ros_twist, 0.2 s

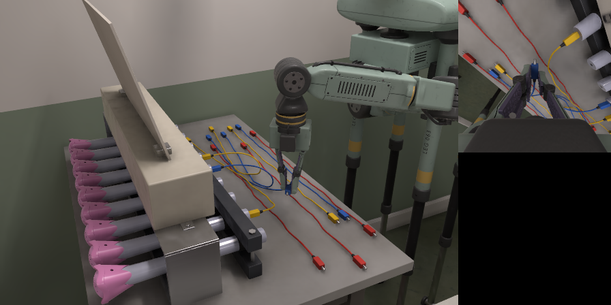R 678 150 105, 0 1 -100, 66 -76 -1, 12. Base. Camera 1235 771 600, -48 -75 -45, -83 56 -4

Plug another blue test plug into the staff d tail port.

twist: {linear: {x: -0.030, y: -0.133, z: 0.002}, angular: {x: 0.01, y: -0.01, z: -0.69}}
gripper: {position: 0.000}
cmd_vel: {linear: {x: 0.000, y: 0.000}, angular: {z: 0.00}}
